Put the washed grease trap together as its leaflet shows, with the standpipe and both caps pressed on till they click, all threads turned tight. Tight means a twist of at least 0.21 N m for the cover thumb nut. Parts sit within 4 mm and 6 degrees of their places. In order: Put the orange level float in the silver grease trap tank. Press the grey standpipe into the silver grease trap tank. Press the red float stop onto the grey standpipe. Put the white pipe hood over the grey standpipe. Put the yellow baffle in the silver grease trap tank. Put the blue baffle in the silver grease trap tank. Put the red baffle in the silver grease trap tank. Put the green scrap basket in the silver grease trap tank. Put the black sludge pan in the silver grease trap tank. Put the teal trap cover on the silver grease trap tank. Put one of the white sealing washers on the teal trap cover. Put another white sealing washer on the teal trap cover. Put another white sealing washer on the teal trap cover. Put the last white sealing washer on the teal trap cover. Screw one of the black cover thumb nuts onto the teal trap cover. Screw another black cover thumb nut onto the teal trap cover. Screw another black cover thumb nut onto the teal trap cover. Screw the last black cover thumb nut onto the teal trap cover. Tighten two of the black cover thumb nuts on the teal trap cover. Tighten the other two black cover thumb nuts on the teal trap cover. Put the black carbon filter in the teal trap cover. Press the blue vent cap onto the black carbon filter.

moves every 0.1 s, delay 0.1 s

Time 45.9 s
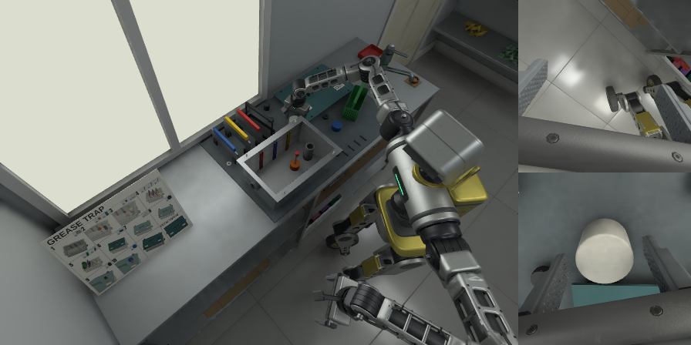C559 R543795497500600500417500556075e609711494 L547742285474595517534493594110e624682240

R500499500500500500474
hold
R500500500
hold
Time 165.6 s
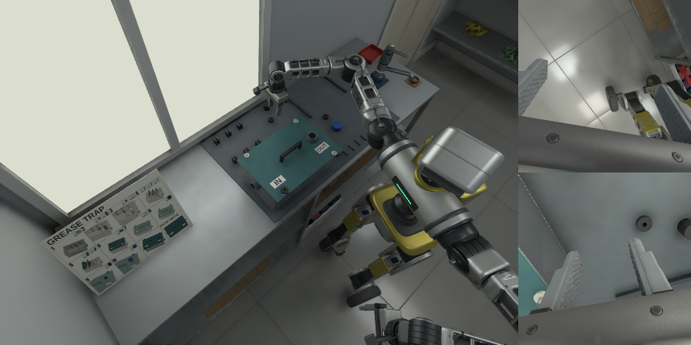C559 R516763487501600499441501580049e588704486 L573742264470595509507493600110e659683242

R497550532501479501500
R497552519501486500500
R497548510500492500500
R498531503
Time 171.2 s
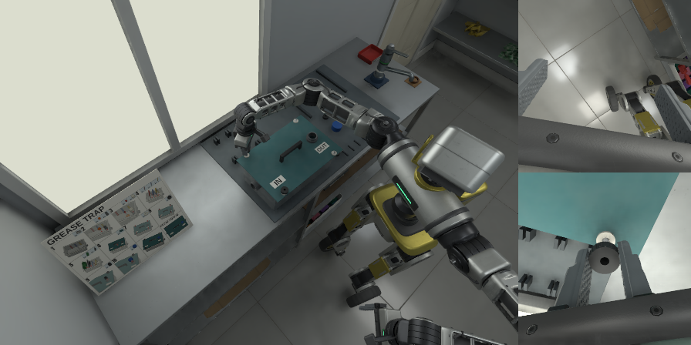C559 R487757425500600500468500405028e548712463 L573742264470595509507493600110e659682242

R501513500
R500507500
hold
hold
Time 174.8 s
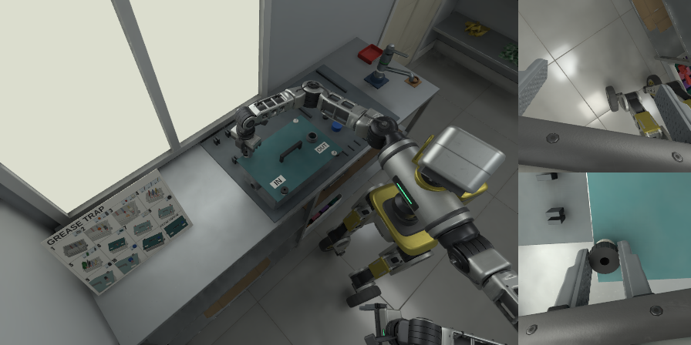C559 R487761425500600500578500437034e548715463 L574741263471595509507493600110e659682242

R503478497500497500500e498491499 L516469496
R505461494500491500500e497486498 L506490498
R512471485500478500500
R519493476500467500500
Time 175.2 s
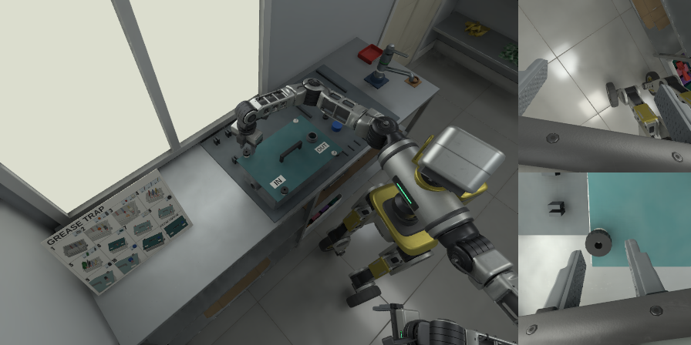C559 R489751423500600500584500445042e548712462 L579731262470595509507493600110e666686242

R521508474500464500500
R518513478500469500500
R511510487500482500500
hold
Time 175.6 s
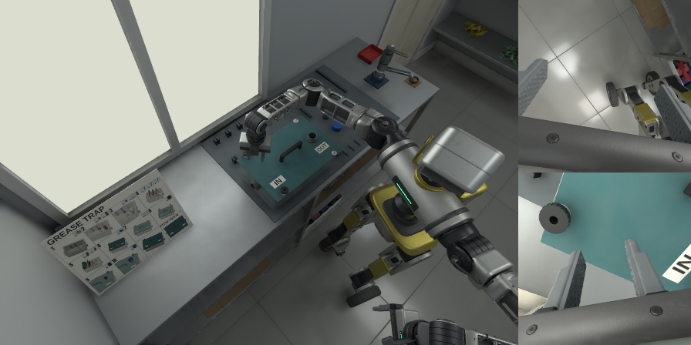C559 R497754413500600501600500490042e548713463 L579731262470595509507493600110e666686242

R500501500499499500500
hold
hold
hold
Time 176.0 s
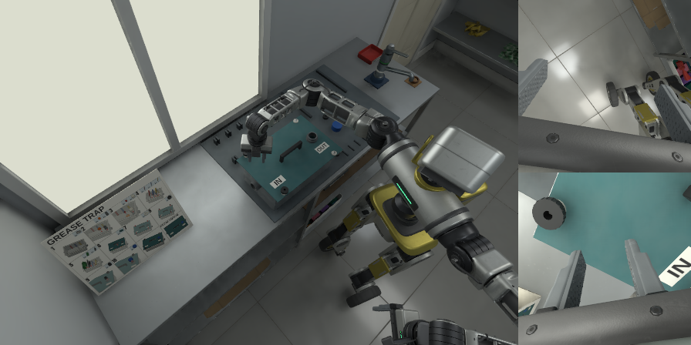C559 R497754413500600500600500493042e548713463 L579731262470595509507493600110e666686242

B500500495
B500500487
B500500478
R500500501 B500500470
L499500501 B500500461
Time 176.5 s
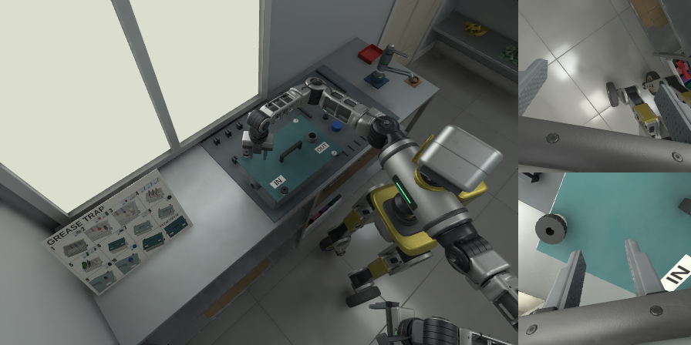C559 R499754418500600500599500489042e552713466 L575731264471595510510493599110e661686241

B500500453
R500500501 B500500446
B500500440
B500500434
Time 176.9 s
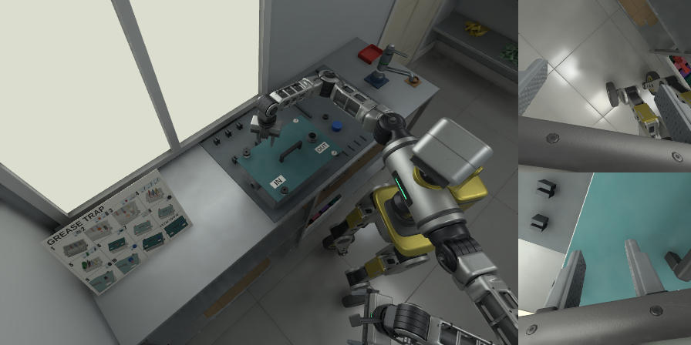C559 R507754436500600500597500475042e566713477 L562731273472595514524493597110e644685239

B500500429
R501500501 B500500425
B500500422
L500499501 B500500419
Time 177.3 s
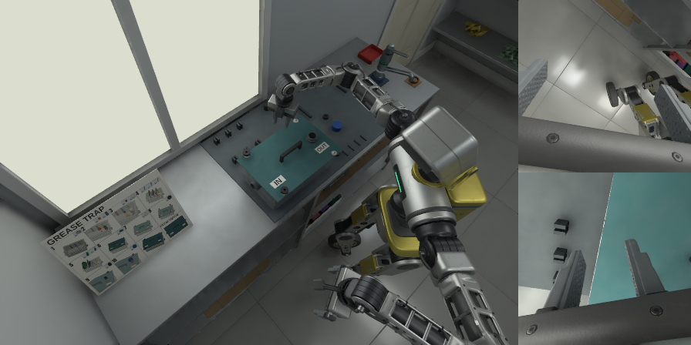C559 R525754462499600500590500456042e591713489 L544731291476595519544493590110e617685241

R500500500500501499500 B500500418
B500500418
R500500500500500500500 B500500419
B500500421
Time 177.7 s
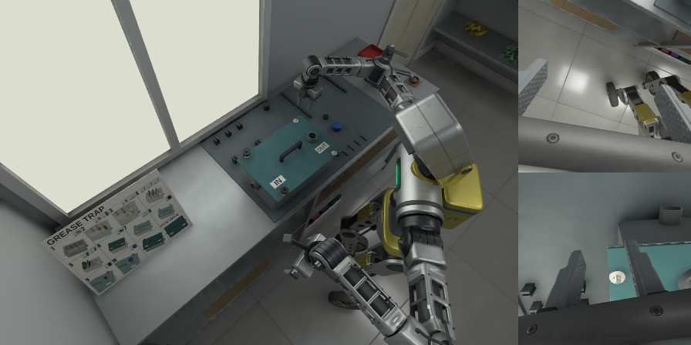C559 R552754486500600500575500434042e622713496 L528731316481595525564493576110e586685249

B500500424
B500500428
B500500432
B500500438
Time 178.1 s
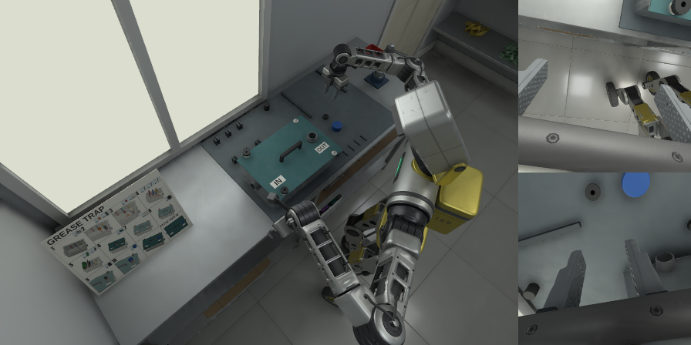C559 R582754502500600500558500419042e653713496 L519731342488595528580493559110e561685264

R499500500 L500500499 B500500444
B500500452
B500500459
B500500467
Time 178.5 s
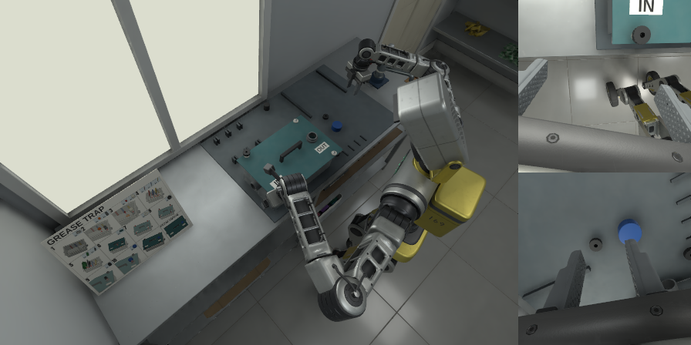C559 R606754509500600500544500410042e675713491 L517731362493595530589493545110e544685278

R499500499 B500500475
B500500485
L499500499 B500500494
R499500500
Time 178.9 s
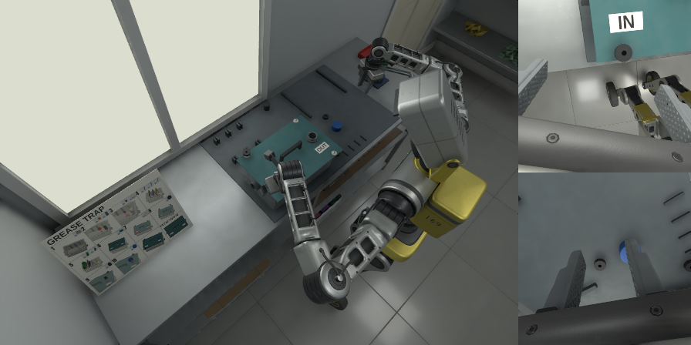C559 R617754511500600500536500407042e684713487 L517731372495595530592493538110e538685285

hold
hold
hold
R496497492500485500500
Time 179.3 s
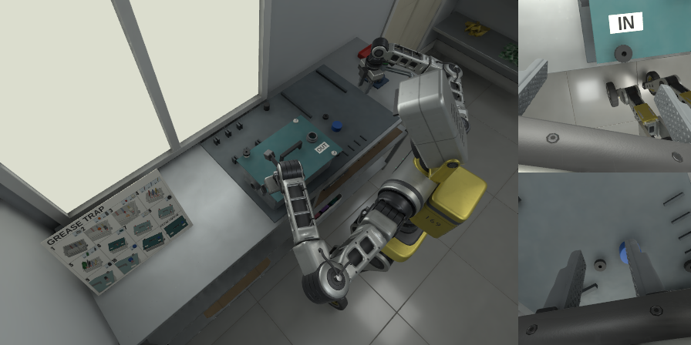C559 R617754511500600500536500407042e684713487 L517731372495595531592493538110e538686285

R492495484500470500507
R490502478500460500500
R490512476500455500500
R489517475500454500500
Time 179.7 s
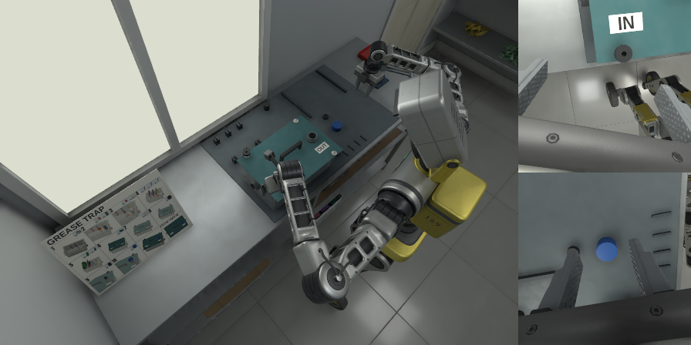C559 R614755504500600500574500433049e683713488 L517731372495595531592493538110e538686285

R489516476500454500500
R489516475500453500500e495504501
R488517475500453500500e491502502
R488517476500454500500
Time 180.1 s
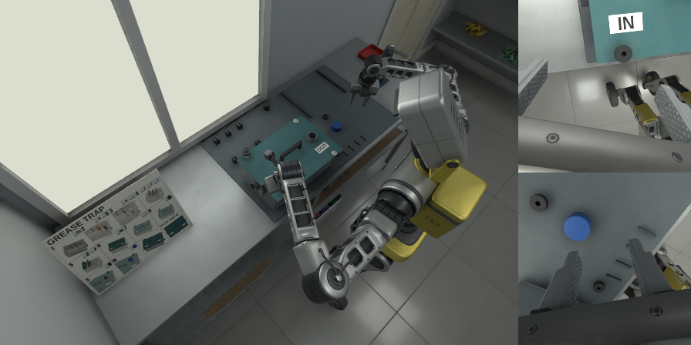C559 R609762493500600500600500497049e681716488 L517731372495595531592493538110e538686285

R489516476500454500500
R489516475499453500500
R489517475500453500500
R489517475500454500500
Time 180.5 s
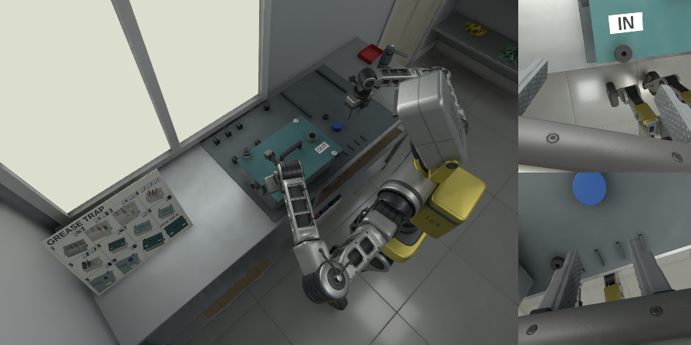C559 R604769483500600500579500562049e677718489 L517731372495595531592493538110e538686285

R488516476500454500500
R489516476500453500500
R489517475500453500500e484505500
R489517475500454500500e483503500
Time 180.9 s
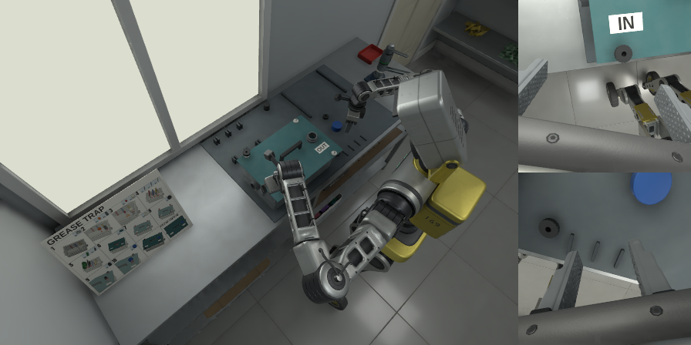C559 R599776472500600500520500598049e670722489 L517731372495595531592493538110e538686285

R488517476500454500500
R488517476500453500500
R489517475500453500500
R489521476500455500500
